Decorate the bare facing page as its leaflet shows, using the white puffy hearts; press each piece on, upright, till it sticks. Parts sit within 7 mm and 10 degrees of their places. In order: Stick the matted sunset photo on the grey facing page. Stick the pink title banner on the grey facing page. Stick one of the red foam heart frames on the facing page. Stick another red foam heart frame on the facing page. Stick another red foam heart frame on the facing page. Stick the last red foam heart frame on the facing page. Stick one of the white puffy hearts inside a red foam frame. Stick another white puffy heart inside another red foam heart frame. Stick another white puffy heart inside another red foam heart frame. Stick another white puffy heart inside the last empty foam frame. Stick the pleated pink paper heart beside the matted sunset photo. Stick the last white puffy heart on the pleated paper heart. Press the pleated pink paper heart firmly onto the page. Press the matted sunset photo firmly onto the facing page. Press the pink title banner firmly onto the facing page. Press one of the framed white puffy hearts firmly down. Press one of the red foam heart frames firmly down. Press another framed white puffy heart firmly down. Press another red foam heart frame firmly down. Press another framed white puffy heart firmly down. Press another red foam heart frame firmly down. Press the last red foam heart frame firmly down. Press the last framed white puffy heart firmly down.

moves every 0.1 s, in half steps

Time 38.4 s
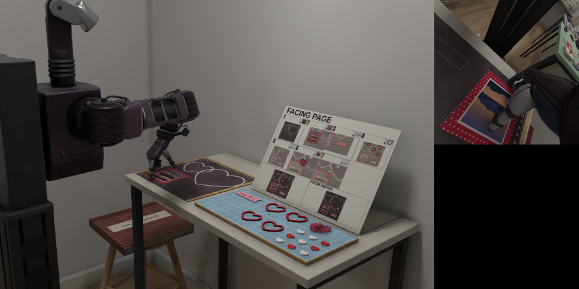C516 R449635634519597515424524440061t513490603i513589603m505537563r492534555l482533550e470567583

hold
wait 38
R493502510
R491502519e469498521
R492500517e471492519
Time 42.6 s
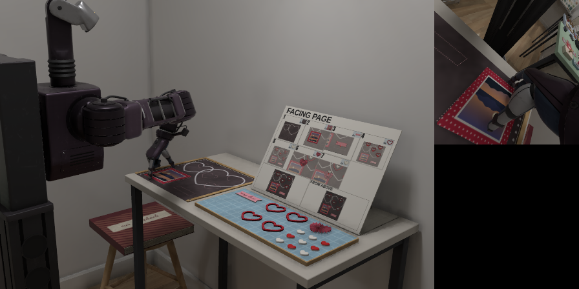C516 R448635636519597515424524440061t513490603i513589603m505537563r492534555l482533550e467568584

R499498513e482496510
R503500506e490502507
R503500503e493498504
R500498500
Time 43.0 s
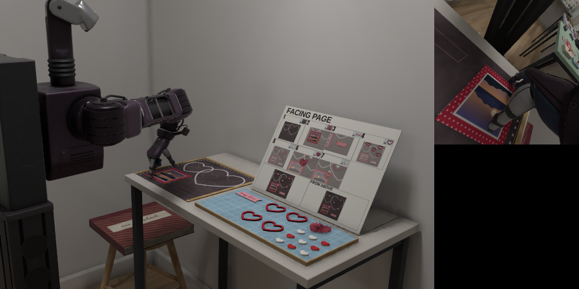C516 R449635638519597515424524440061t513490603i513589603m505537563r492534555l482533550e465567586

R497492497
R497484492
R498472487
R501466484
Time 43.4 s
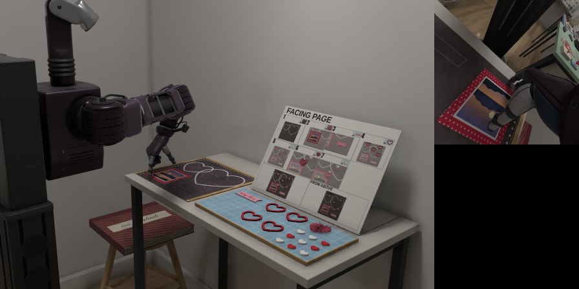C516 R449632636519597515424525440061t513490603i513589603m505537563r492534555l482533550e467564585

R502468483
R503480489
hold
R499498499
hold
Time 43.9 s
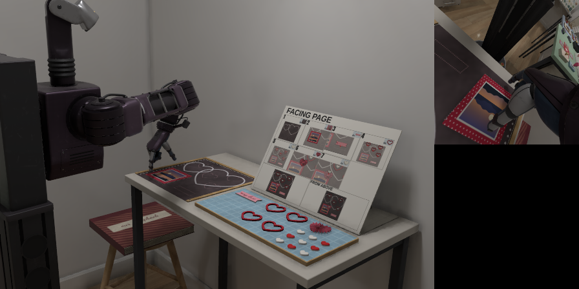C516 R449628634519597515424524440061t513490603i513589603m505537563r492534555l482533550e470560583

hold
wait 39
R502502504499514504500t499506501i499494501e504514498
R506504508497528506500t500510498i499485494e513528493
R509506508499536507500t500511496i500482488e517530491
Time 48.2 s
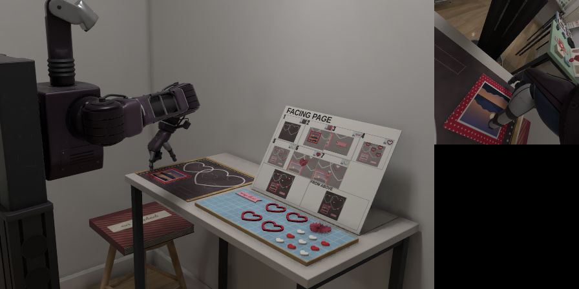C516 R450628635518598512418522447052t513495604i512582604m505537563r492534555l482533550e471563582

R507508507499536507500t500512489i500486487e518530487
R506508506497536509500t500511488i501492492e517530488
R507508507497536509500t500510491i500497498e515524487
R507508507499536507500t500504495i500498500e515518490
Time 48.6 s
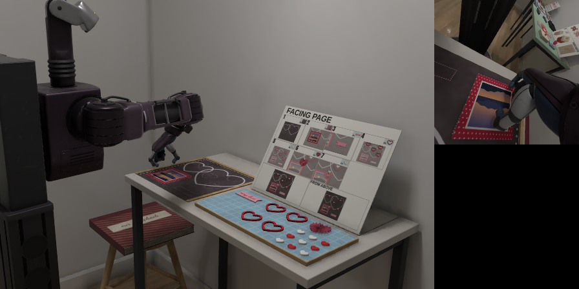C516 R452630636515599506406516470030t513509592i513567591m505537563r492534555l482533550e474569580

R506508506499536507500t500503498i500499500
R503508506499536507500t500502499
R503510506497536509500
R504510504497534509500
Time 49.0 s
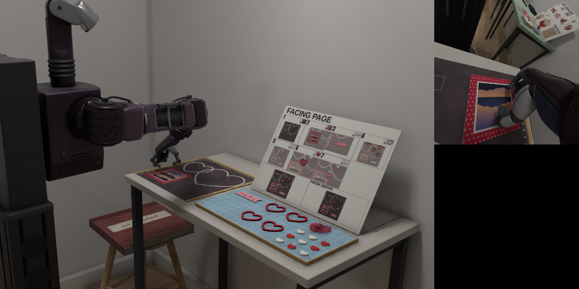C516 R453632638510599501401511496026t513513590i513566591m505537563r492534555l482533550e477572577

R504508504499534507500
R501508501500536506500
R500508500502536504500e528514471
R501508501503536506500e526514475
